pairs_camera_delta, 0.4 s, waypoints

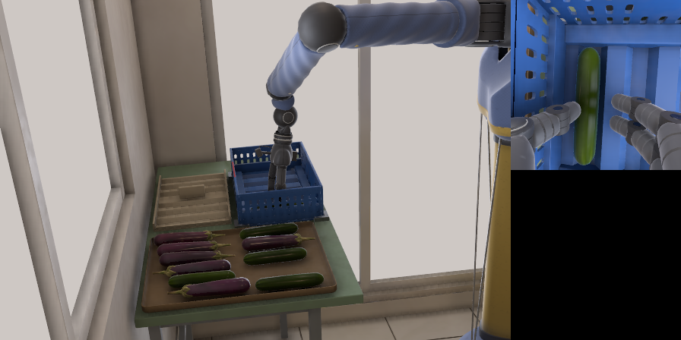R 70 85 2021, -9 97 23, -7 -23 97, 38, tips 0 -31 176, 15 29 178, -15 29 178. Base. Camera 1765, -7 -92 -38

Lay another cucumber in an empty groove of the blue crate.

position x=-6 y=-68 z=-42 rotation rx=+0.2 ry=-3.6 rz=+8.2 grip=+4 thumb thumb_x=+0 thumb_y=-2 thumb_z=+0 index index_x=+0 index_y=+1 index_z=+0 middle middle_x=+0 middle_y=+2 middle_z=+0 | base forward=+0 left=+0 turn_left=+0.0
